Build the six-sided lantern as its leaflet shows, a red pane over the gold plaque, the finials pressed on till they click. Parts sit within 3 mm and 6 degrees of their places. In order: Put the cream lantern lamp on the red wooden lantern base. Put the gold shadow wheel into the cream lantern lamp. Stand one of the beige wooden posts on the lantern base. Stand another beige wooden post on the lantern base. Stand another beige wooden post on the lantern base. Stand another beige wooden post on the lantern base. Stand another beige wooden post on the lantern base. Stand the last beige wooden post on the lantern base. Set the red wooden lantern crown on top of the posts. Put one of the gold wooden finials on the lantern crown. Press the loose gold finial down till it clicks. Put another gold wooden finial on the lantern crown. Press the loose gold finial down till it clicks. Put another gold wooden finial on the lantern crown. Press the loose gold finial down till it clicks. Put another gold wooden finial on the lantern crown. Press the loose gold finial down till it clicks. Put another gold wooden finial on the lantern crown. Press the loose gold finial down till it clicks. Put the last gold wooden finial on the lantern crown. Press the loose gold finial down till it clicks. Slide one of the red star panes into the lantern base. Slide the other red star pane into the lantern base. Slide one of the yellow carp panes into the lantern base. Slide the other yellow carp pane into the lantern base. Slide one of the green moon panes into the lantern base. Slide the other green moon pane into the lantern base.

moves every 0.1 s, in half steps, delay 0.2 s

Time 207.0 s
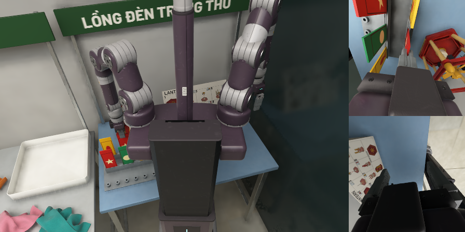C545 R582698467500600500536500407094e571574448 L416750464500600499475501597003e423623456

L502460498
Re500500502 L502432500e492430509
Re500500502 L502408502e489406514
Re500500498 L506396511502502500500e494396519
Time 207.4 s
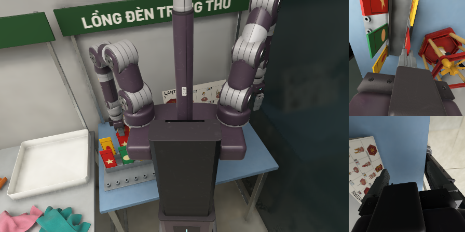C545 R582698467500600500536500407094e571574448 L416744464500600500475500597003e424619456

Re499500496 L514396523500506500500e504396527
Re499500496 L522406541498508500500e530412523
Re499500496 L529418559498508498500e549430508
L528426571
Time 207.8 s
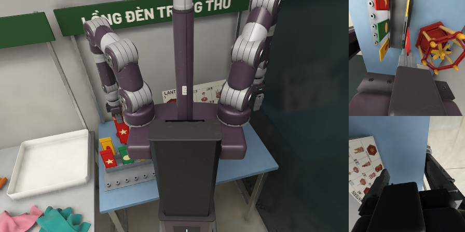C545 R582698467500600500536500407094e571575448 L417721468499600501478499597003e424598459

L523428578500502498500
L509438575
L499452565500496498500
L492468547500494498500
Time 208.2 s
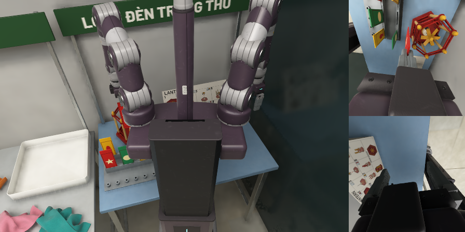C545 R582698467500600500536500407094e571575448 L423704486499600500481500598003e437584459

L492480529
L498490512502498500500
hold
L500496498
